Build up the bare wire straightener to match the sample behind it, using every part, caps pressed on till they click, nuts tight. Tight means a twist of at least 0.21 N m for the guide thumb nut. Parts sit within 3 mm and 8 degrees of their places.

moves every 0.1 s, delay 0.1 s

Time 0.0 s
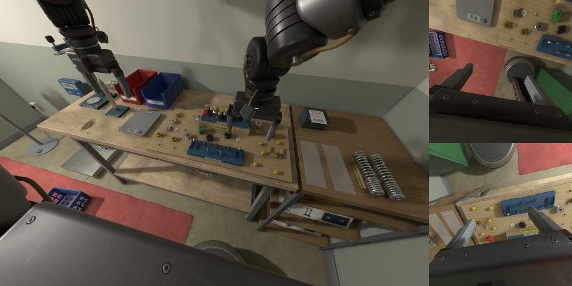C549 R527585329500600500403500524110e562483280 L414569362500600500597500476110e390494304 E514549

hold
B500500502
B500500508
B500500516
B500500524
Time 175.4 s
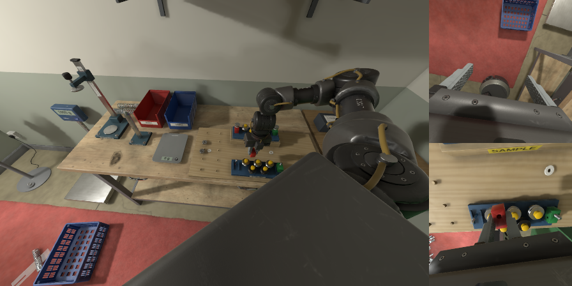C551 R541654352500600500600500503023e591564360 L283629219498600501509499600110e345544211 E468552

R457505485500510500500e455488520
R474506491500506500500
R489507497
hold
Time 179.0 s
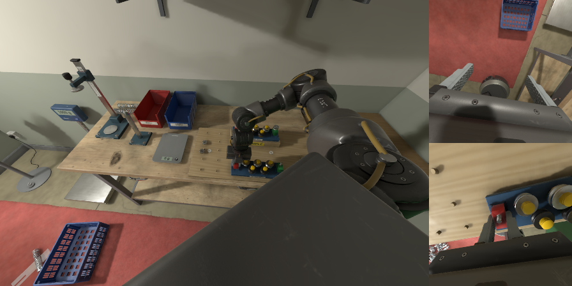C551 R527669347499600500600501490023e576572365 L283629219498600501509499600110e345544211 E468552

hold
hold
hold
hold
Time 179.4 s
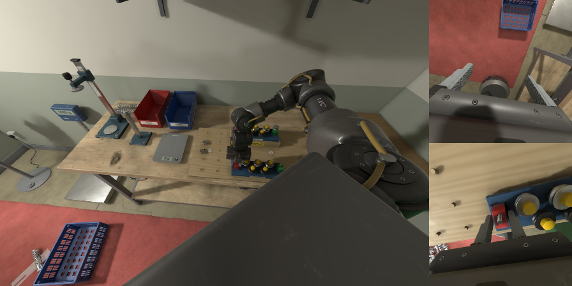C551 R527669347500600500600500490033e575572366 L283629219498600501509499600110e345544211 E468552

R500491501
R501478502
R506464505
R514459508500500500504e531467493
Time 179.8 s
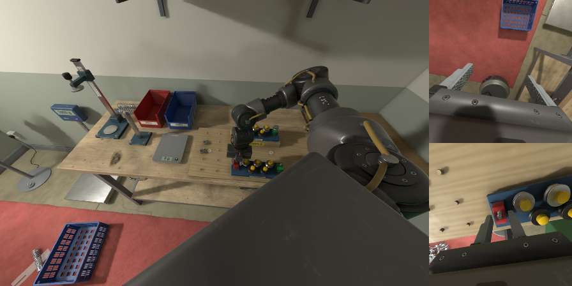C551 R528661347500600500600500490033e577567366 L283629219498600501509499600110e345544211 E468552

R528466514e548470485
R541479520e559478476
R550495524
R551507525
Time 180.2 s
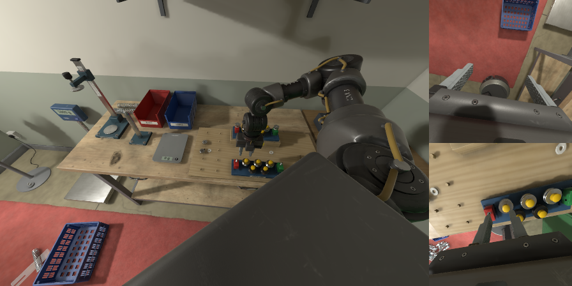C551 R539651352499600501600501490037e589559362 L284629219499600501509499600110e345543212 E468552

R550515524
R549518524
R548520523
R549521523
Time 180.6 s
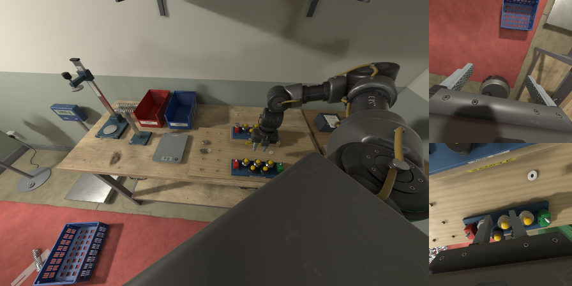C551 R561656362500600500600500490037e609561349 L283629219499600501509499600110e345544211 E468552

R549522523
R546522522
R537522518
R526519513e517497483
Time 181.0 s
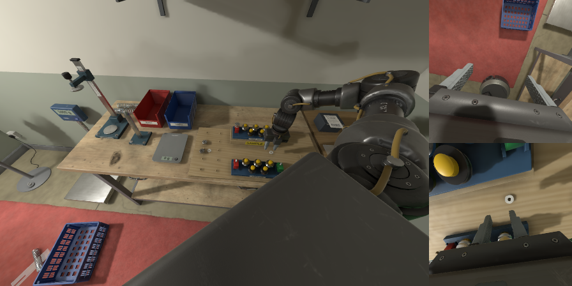C551 R578664369500600500600500490037e615562343 L283628219499600501509499600110e345543211 E468552

R513512508
hold
hold
hold
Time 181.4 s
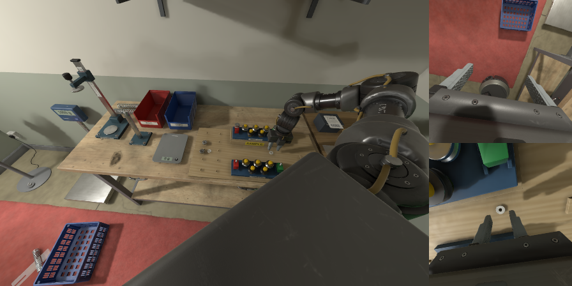C551 R582668371500600500600500490037e615563343 L283629220498600501509499600110e345544211 E468552

hold
R500511502
R500519502
R500522502
R500518502
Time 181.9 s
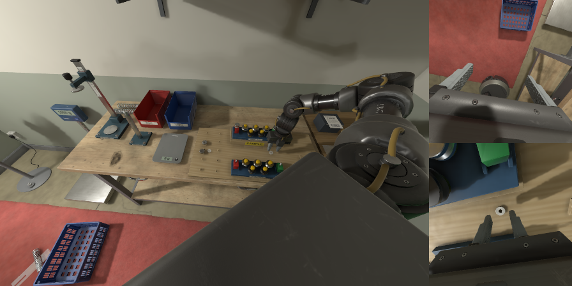C551 R582671371500600500600500490037e614564344 L283629220498600501509499600110e345544211 E468552

R500515501
R500511501
R500507501
hold
